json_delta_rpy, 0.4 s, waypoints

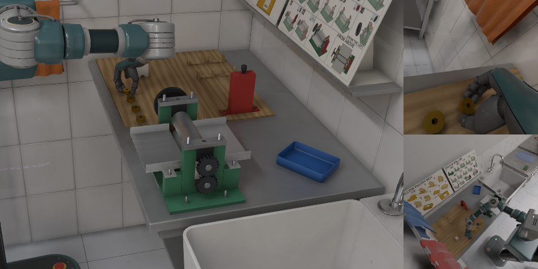R 409 216 873, 0 0 -100, -64 77 0, 26, tips 15 23 125, 24 65 125, 6 64 126, -10 43 56, -22 42 51. Base. Camera -12 -1479 1739, 33 79 -51, 93 -35 6

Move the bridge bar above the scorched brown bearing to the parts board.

{"arm": {"position": {"x": -0.1, "y": 0.1, "z": 0.0}, "grip": 0.41, "thumb": {"thumb_x": 0.0, "thumb_y": -4.0, "thumb_z": 0.0}, "index": {"index_x": 0.0, "index_y": 7.1, "index_z": 0.0}, "middle": {"middle_x": 0.0, "middle_y": 9.4, "middle_z": -1.0}, "ring": {"ring_x": 0.1, "ring_y": -3.0, "ring_z": 6.7}, "little": {"little_x": 0.3, "little_y": -1.6, "little_z": 5.9}}, "base": {"forward": -0.1, "left": 0.0, "turn_left": 0.0}}
